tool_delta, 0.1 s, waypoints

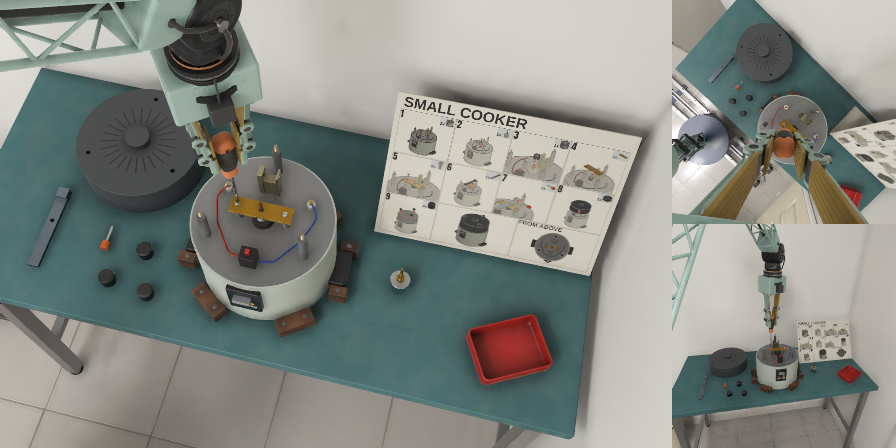R -162 1017 612, -1 100 2, 93 0 37, 32. Base. Camera 2141, 0 90 44, 100 0 0

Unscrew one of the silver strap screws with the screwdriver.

R501497499498500573469 B500500500
